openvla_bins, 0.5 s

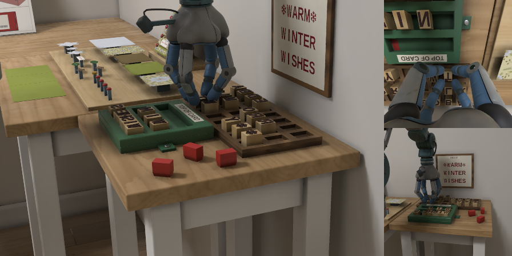R 15 -65 1094, 4 94 33, 43 -31 85, 30, tips 0 -25 158, 24 0 158, 0 24 157, -24 0 157. Base. Camera 337, -4 -94 -33

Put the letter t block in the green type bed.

128 131 129 128 128 128 48 128 128 128 128 128 128 128 128 128 128 128 128 128 128 128
